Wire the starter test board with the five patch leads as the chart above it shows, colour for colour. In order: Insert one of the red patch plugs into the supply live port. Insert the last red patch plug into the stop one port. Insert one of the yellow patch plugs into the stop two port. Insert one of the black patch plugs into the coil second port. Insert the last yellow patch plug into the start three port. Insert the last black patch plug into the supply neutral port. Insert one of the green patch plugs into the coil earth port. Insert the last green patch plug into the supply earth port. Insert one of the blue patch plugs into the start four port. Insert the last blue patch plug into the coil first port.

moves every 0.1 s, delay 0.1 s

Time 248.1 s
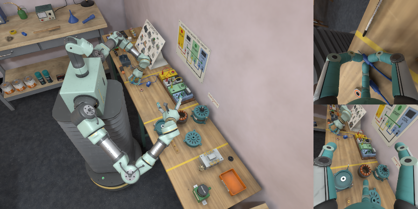C552 R520732422509534594598511487142t500418647i571541647m429541647e465741327 L445806546450584479505527596014t500515633i513492633m488493633e419717577

Li495503497m503502497
Li497502499
L498501499t500497498i499500501
Lm503504497
L498502499i500500502
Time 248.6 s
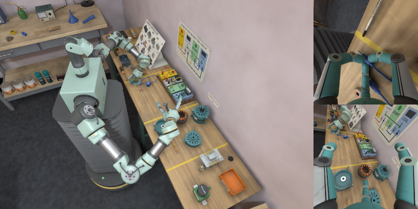C552 R520732422509534594598511487142t500418647i571541647m429541647e465741327 L445806546450584479505527596010t500514632i510494630m489492632e419717577

hold
hold
hold
hold
L498498500
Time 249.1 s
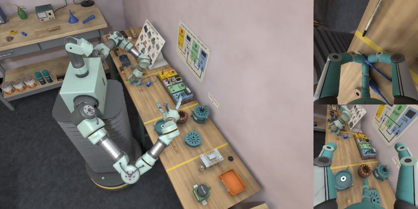C552 R520732422509534594598511487142t500418647i571541647m429541647e465741327 L445806546450584479505527596010t500514632i511495630m489492632e419717577

L499494500
L500488501i500499502m503505496
L502483501m502505497
L501485500t500498499i501499501m502504498
hold
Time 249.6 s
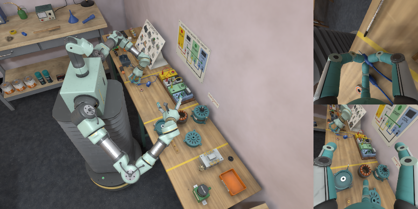C552 R520732422509534594598511487142t500418647i571541647m429541647e465741327 L445803547450584479505527596011t500514632i511494632m488493632e418716578

Lt500498498
hold
hold
L501488500
L503478501t500496497i498502498m504505496
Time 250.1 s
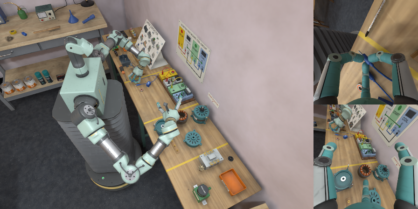C552 R520732422509534594598511487142t500418647i571541647m429541647e465741327 L445802547450584479505527596012t500515632i512493632m488493632e418715578

L504472502t500494496i496503497m506506494
L504474501m506506495
L502482500t500493496i497502499
Li499501500m507507494
hold
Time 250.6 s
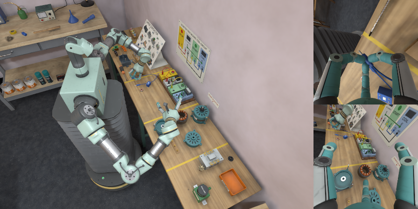C552 R520732422509534594598511487142t500418647i571541647m429541647e465741327 L447792547450584479505527596009t500514632i509496630m488493632e417711579

Li500500501
hold
L499498499t500492495i498501501m508509493
L499496499t500489493i495503498m512511489
L499493499t500489492i494503497m512512488
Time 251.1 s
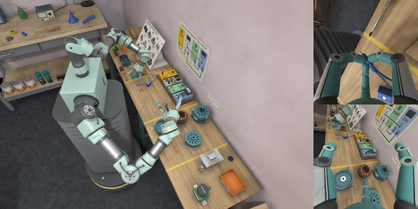C552 R520732422509534594598511487142t500418647i571541647m429541647e465741327 L447792547450584479505527596009t500514632i509496631m488493632e417711579

hold
hold
Li497502499
Li498501501m513512487
hold
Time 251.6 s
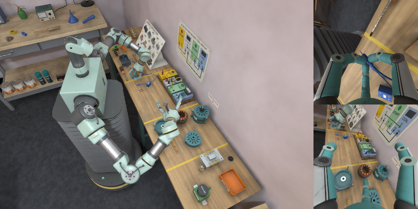C552 R520732422509534594598511487142t500418647i571541647m429541647e465741327 L447791547450584479505527596007t500514632i506497629m488493632e416711579

Lt500488491i505497506m513513487
Li499501503
Li495503501
Li494504501
Lt500489491
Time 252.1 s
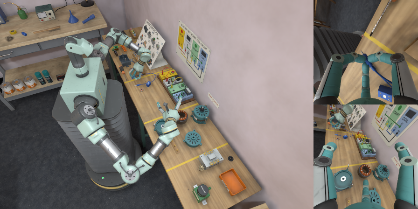C552 R520732422509534594598511487142t500418647i571541647m429541647e465741327 L447791547450584479505527596008t500514632i507496633m488493633e416711579

Li494504500
Li494503500
hold
hold
hold
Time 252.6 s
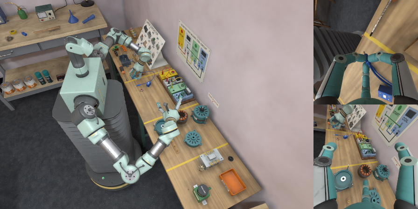C552 R520732422509534594598511487142t500418647i571541647m429541647e465741327 L447791547450584479505527596008t500514633i506496637m487494633e416711579

hold
hold
L498488500499500499500
L498476500498499497500
L497459500496499495500
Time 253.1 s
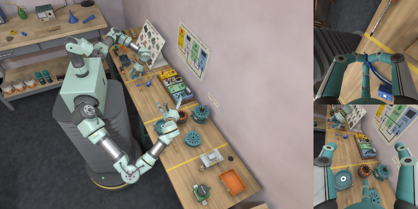C552 R520732422509534594598511487142t500418647i571541647m429541647e465741327 L447788548451584478505528596008t500514633i506496637m487494633e415709580

L496446499495498494500
L496433500494498493500
L495424500493497492500
L495419500492497492500
L495418499492497491500
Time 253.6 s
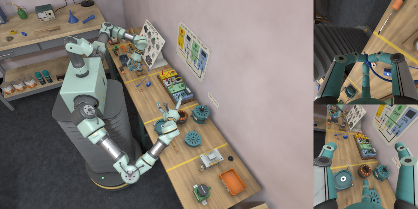C552 R520732422509534594598511487142t500418647i571541647m429541647e465741327 L446764548460587470506535594008t500514633i506496637m487494633e404701581

L495417499492499488500
L496418499493501484500
L497418498495506478500
L498421497498510472500e480494498
L498425495502514467500e484498498
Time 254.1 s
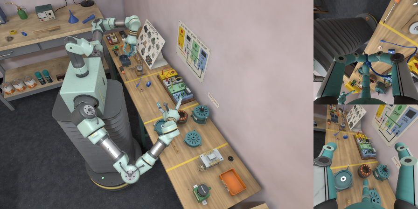C552 R520732422509534594598511487142t500418647i571541647m429541647e465741327 L446729547480590462516541590008t500514633i506496637m487494633e391693581

L499429495505515465500e489502499
L499432495507516464500
L500434494509516464500
L503435488510517465500
L507438479510516468500
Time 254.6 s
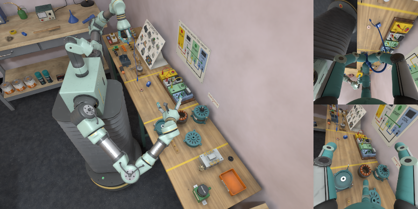C552 R520732422509534594598511487142t500418647i571541647m429541647e465741327 L447700546521593471552515584008t500514633i506496637m487494633e385692580

L514451461506513476500
L521468444501509486500
L527485430496506495500
L529495425493504501500
L528500423492503504500
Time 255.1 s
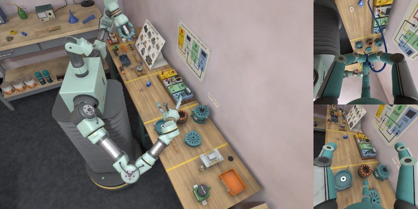C552 R520732422509534594598511487142t500418647i571541647m429541647e465741327 L455684526541586470566494575008t500514633i506496637m487494633e406689581

L527501424491503505500
L527501424491503505500
L528501424491503505500
L528503424491503506500
L526507427492503508500
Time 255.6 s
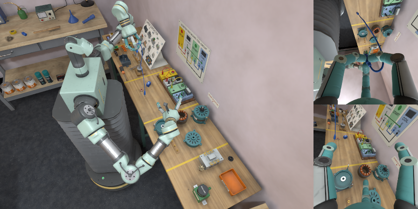C552 R520732422509534594598511487142t500418647i571541647m429541647e465741327 L468685493533584458569508572008t500514633i506496637m487494633e445685569

L518517443494505517500
L509530463497507526500
L503543490500508531500
L503552510503508530500
L515557522505505521500
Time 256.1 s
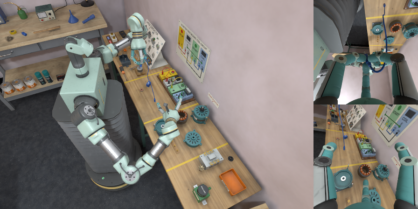C552 R520732422509534594598511487142t500418647i571541647m429541647e465741327 L474696474502588452568534565008t500514633i506496637m487494633e467691552

L529558526507502509500
L543556524508500497500
L550554523508499491500
L554553521508498487500
L554552522509498487500
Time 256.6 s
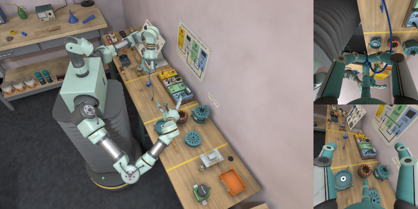C552 R520732422509534594598511487142t500418647i571541647m429541647e465741326 L491723486495592462567531567008t500514633i506496637m487494633e460704559

L554552521509499486500
L554552521509500486500e501521496
L554554520509504485500
L553555518509509485500
L552555516509515485500
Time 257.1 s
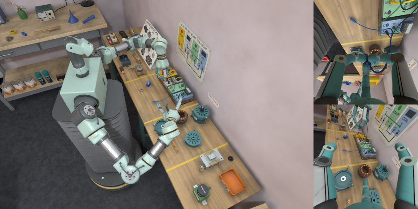C552 R520732422509534594598511487142t500418647i571541647m429541647e465741327 L513745494511596473572511568008t500514633i506496637m487494633e459711558

L551557515510519485500
L549558514510521485500
L545559512510521487500
L532557508507515490500
L519553504505509494500
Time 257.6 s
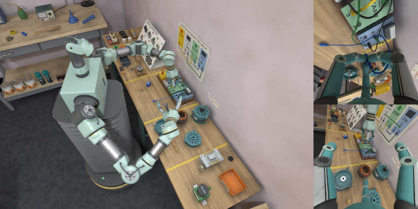C552 R520732422509534594598511487142t500418647i571541647m429541647e465741327 L534771501523596481588488545008t500514632i506496637m487494633e462720553

L508542501
L502530500
L500515499
L499506499
hold
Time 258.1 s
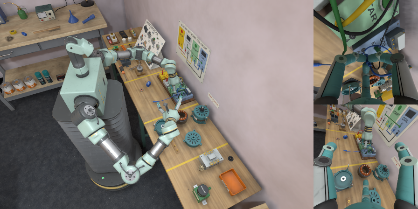C552 R520732422509534594598511487142t500418647i571541647m429541647e465741326 L537787502525595483590484540008t500514632i506496637m487494633e462729549

hold
hold
hold
L498490502500499500500
L496482506500496500500
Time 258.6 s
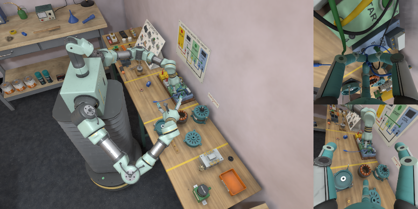C552 R520732422509534594598511487142t500418647i571541647m429541647e465741326 L537787502525595483590483541008t500514632i506496637m487494633e462729549

L492478516500489499500
L488483524500483499500
L485495528500480500500
L486507526499482500500
L490515518499487500500
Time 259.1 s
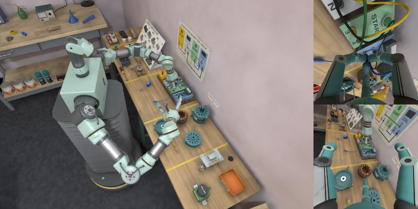C552 R520732422509534594598511487142t500418647i571541647m429541647e465741326 L534781510529595488580483557008t500514632i506496637m487494633e458727555

L494517511500492500500
L497512504
hold
hold
hold
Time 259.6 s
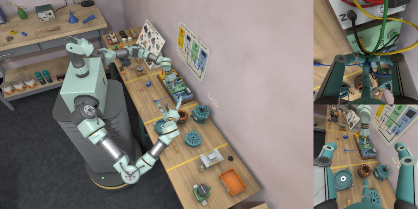C552 R520732422509534594598511487142t500418647i571541647m429541647e465741327 L532787514530595491574483565007t500514632i506496637m487494633e454730556

hold
hold
hold
hold
hold
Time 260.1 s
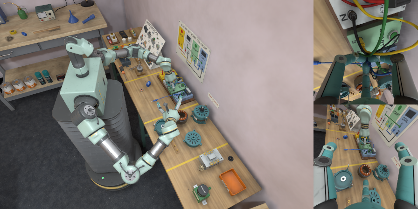C552 R520732422509534594598511487142t500418647i571541647m429541647e465741327 L532787514530595491574483565007t500514632i506496637m487494633e454730556

hold
hold
L498501500
L498503500
L498504500
L498503500
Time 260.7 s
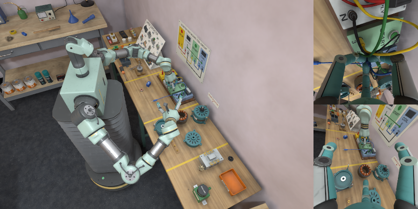C552 R520732422509534594598511487142t500418647i571541647m429541647e465741327 L532787514530595491575483565007t500514632i506496637m487494633e454730556

L499503500
L499504500
L499504500
L499504500
hold
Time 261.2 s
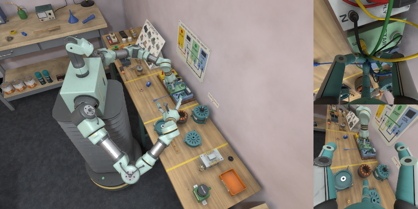C552 R520732422509534594598511487142t500418647i571541647m429541647e465741327 L532789514530595491575483565007t500514632i506496637m487494633e454731556

L499501501
L498501501
L497502500
L498502499
L499502498
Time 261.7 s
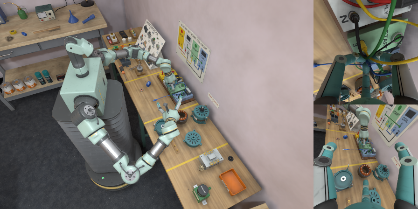C552 R520732422509534594598511487142t500418647i571541647m429541647e465741327 L532790514530595490574483565007t500514632i506496637m487494633e453732556

L500501498
L501501499
L500502500
L499502500
hold
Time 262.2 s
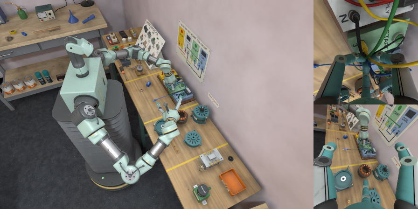C552 R520732422509534594598511487142t500418647i571541647m429541647e465741327 L532791514530595491574483565008t500514632i506496638m487494633e454732556

hold
L499501500
hold
hold
Lt500505500i511494494m496497500
Lt500507501i514492493m494496500
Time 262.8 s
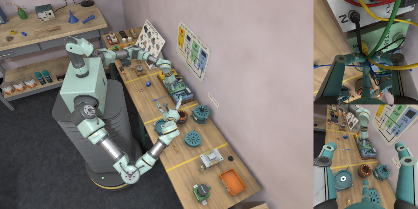C552 R520732422509534594598511487142t500418647i571541647m429541647e465741327 L532792514530595491574483565008t500514632i506496638m487494633e453732556

Lt500508501i515492493m494495500
Lt500504501i511494496
Lt500501500i507496498m499499500
Lt500498500i504498501m501501501
Li502500502
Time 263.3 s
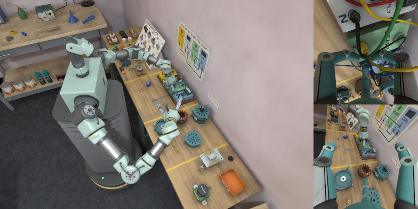C552 R520732422509534594598511487142t500418647i571541647m429541647e465741327 L532792514530595491575483565029t500521633i522487628m482489632e453733555

Li500501503m501501500
Li498502503
Li497502503
Li497502503
Li497502502
L499498500i497501501
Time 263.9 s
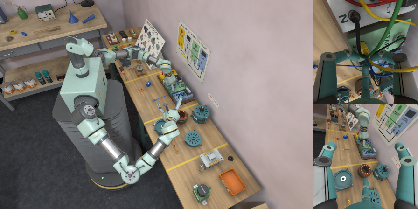C552 R520732422509534594598511487142t500418647i571541647m429541647e465741327 L532792514530595491574483565025t500520633i519489633m483490633e453732556

L500496500501500503500
L501493499502500506500
L503490498503500510500i499501500
L504489498503500512500
L504490498503500511500i500500499
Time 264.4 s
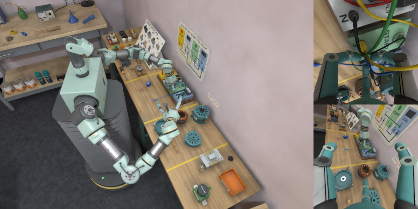C552 R520732422509534594598511487142t500418647i571541647m429541647e465741327 L532791514524597492575486564023t500519633i517490633m483490633e457730554

L502492499502500508500
L500495499
hold
hold
hold
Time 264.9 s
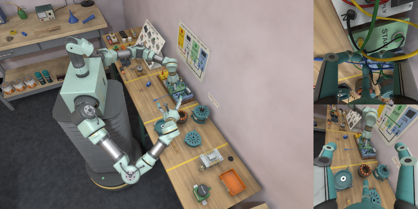C552 R520732422509534594598511487142t500418647i571541647m429541647e465741326 L533788513513599495577493564023t500519633i516490632m483490633e463726550

hold
Lt500495500i496503500m504502500
hold
Lt500495500m504502500
Lt500496500i496502500m504503500
Lt500496500i496502500m504503500
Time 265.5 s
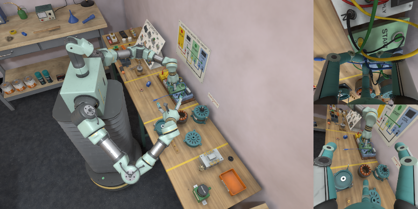C552 R520732422509534594598511487142t500418647i571541647m429541647e465741326 L533788513513599495577493564014t500514633i513492632m487492633e463726550

Lt500495500i496502500m504503500
Lt500495500i496503500m505502500
Lt500500499i496503500m505502500
Lt500496497i495503496m505503496
Lt500494496i494504495m506504495
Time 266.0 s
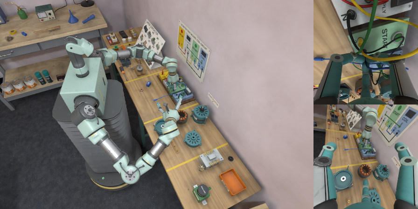C552 R520732422509534594598511487142t500418647i571541647m429541647e465741327 L533788513513599495577493564004t500510633i509495633m491495634e463726550

Li493504495m507504495
Lt500494497i493504495m507504495
Lt500493496i492505494m508504494
hold
L499501500i491506493m509505493
L499504500t500493495i490506492m510506492
L499508500
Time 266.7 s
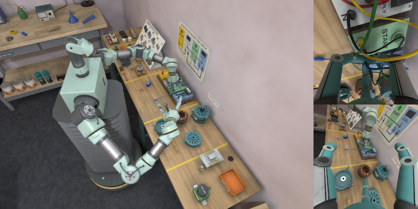C552 R520732422509534594598511487142t500418647i571541647m429541647e465741327 L533788513513599495577493564002t500508632i508495633m492495633e463726550

L499512500t500492494i489507491m511507491
L499514500
L500515500t500491494i488508490m512507490
L499515500
L499515500t500489494i486508491m513508490
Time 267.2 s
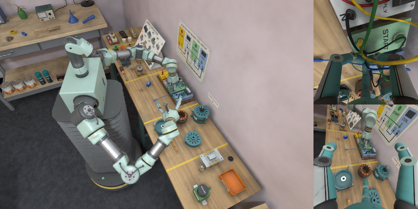C552 R520732422509534594598511487142t500418647i571541647m429541647e465741327 L533790513514599495576492564002t500508631i509495631m492496631e463727549

hold
Lt500489494i485509490m515509489
hold
Lt500488493i484510489m516509488
L499512500t500490494i486509491m514508490
L499509500t500499498i495504496m505503496
L499505500t500509501i505498501m494497500
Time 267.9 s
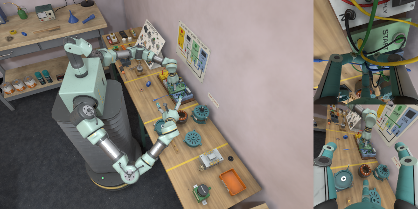C552 R520732422509534594598511487142t500418647i571541647m429541647e465741327 L533790513514599495576492564003t500508631i509494630m492495631e463728549

L499500500t500512503i509495503m490494502
L499497500t500512503i510494504m489493503
Lt500506501i511494505m493496502
L497492500t500501500i508496504m498499501
L497482500i501499501
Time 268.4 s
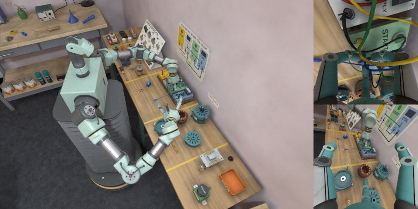C552 R521733422509534594598511487142t500418647i571541647m429541647e465741327 L534790513513599495577493564027t500521633i519489632m482489632e463727549

L497467499500498502500i498501500
L497452499499495506500
L495443497498489513500
L491440495497483521500
L481452489497478527500
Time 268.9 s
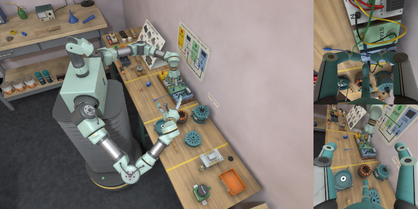C552 R520732422509534594598511487142t500418647i571541647m429541647e465741326 L532774513505600494572500570025t500520633i518489633m482490633e466719550

L470471483498476530500
L459495478500476531500
L451515475502477531500
L448533475504479529500
L452550478504483524500
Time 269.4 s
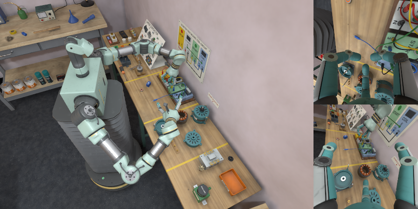C552 R520732422509534594598511487142t500418647i571541647m429541647e465741326 L517768505465593488537525589025t500520633i518489633m482490633e473711543

L461558483504488517500e495546487
L472560489502493510500
L481550494501496505500
L488539497
L493524499500500501500
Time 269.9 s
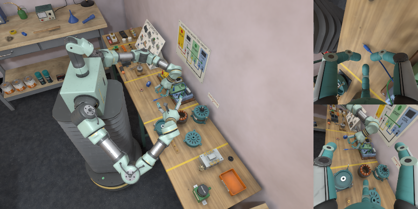C552 R520732422509534594598511487142t500418647i571541647m429541647e465741326 L502791499448584485518527595025t500520633i518489633m482490633e471728539

hold
L498503500500500500500
hold
hold
L499498500
hold
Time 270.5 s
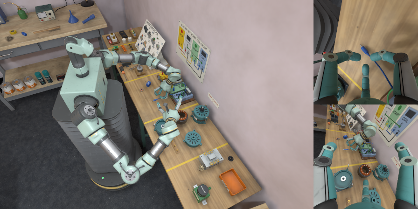C552 R520732422509534594598511487142t500418647i571541647m429541647e465741326 L501795499448584485517527595025t500520633i518489633m482490633e470732538

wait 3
L494505498501500499500
L489513496
L482522494501500498500
L479525493
L481523494
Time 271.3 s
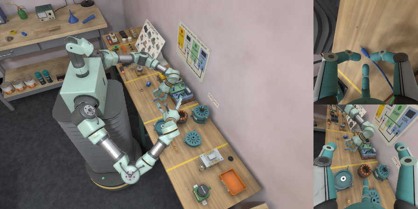C552 R520732422509534594598511487142t500418647i571541647m429541647e465741326 L499799497449585486518526595025t500520633i518489633m482490633e468734539

L487518496
L494510498
hold
hold
Lt500496500i496502500m503502500
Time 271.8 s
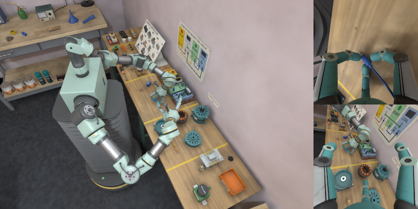C552 R520732422509534594598511487142t500418647i571541647m429541647e465741327 L494806496449585486518526595025t500520632i518489633m483490633e465739539

L498501500500501500500i496503500m504503500
Lt500496500i496503500m504503500
Lt500496500i495503500m504503500
Lt500496500i499500500m504503500
L499500500t500501500m501500500
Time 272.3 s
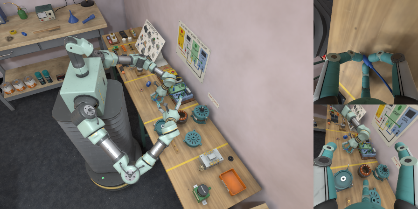C552 R520732422509534594598511487142t500418647i571541647m429541647e465741327 L494806496449585487518526595015t500515633i514493633m487493633e465740539

Lt500499498i496502497m503501497
Lt500498497i494503496m504502496
Lt500497498i494503497
L499500500m503502498
L499501501i497502499
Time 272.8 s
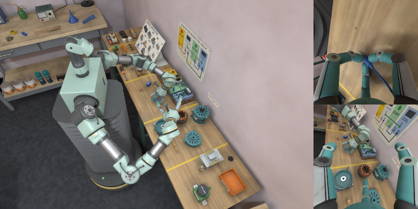C552 R520732422509534594598511487142t500418647i571541647m429541647e465741327 L494806496449585487518526595013t500515632i513493631m488493632e465740539

hold
L499502501
Li497502500
hold
hold
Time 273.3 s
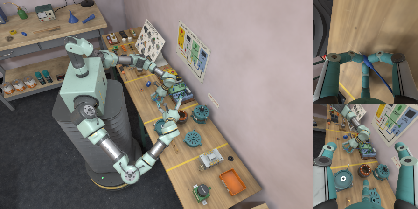C552 R520732422509534594598511487142t500418647i571541647m429541647e465741327 L494807496449585487518526595013t500515632i513493631m488493632e465740539

hold
L499499501
L500494501
L502488502
L503483502
L502485501t500499499i501500501m501503499
hold
Li502499501m500503499
